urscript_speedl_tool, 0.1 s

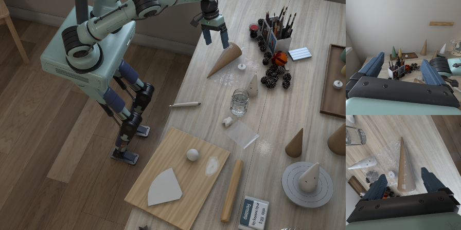R 169 1318 1328, 23 92 -33, -68 39 62, 88. L 136 1049 1546, 87 8 -49, -50 16 -85, 94. Camera 1435, -1 81 58, 100 2 0

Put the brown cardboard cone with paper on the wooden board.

speedl(in_tool([-0.047, -0.008, 0.172, -0.19, 0.01, -0.03]), a=5) # right
rq_move(25) # right
speedl(in_tool([0.000, 0.000, 0.000, 0.00, 0.00, 0.00]), a=5) # left
rq_move(0) # left
